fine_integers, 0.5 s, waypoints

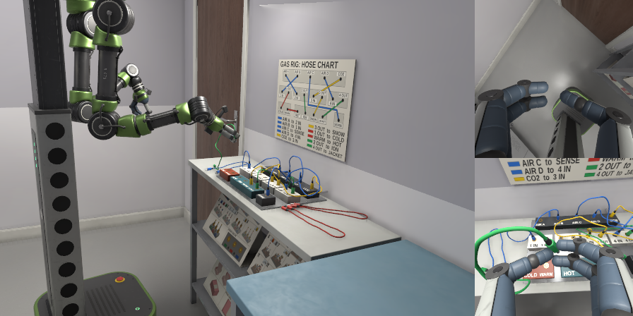R 524 -320 1041, 80 -14 -58, -14 -99 4, 0, tips 0 -9 130, 12 12 132, -12 4 129. L 358 341 1058, 11 33 -94, 48 -84 -24, 16, tips 0 17 130, 12 -16 131, -12 -16 130. Base. Camera -301 -1566 1334, 54 80 -24, 83 -55 3
52397,-31987,104141,27081,-1627,13805,1,0,-925,13013,1152,1190,13205,-1151,383,12873,35824,34065,105797,-27452,-6868,-2661,1607,0,1712,12977,1151,-1601,13067,-1152,-1608,13049,0,0,0

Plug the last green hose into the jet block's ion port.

47943,-39285,96773,28193,-5984,14079,0,0,-651,12907,1151,219,12599,-1151,376,12928,35824,34052,105798,-27448,-6868,-2660,1614,0,1760,12995,1151,-1551,13108,-1152,-1534,13088,8,-1,0
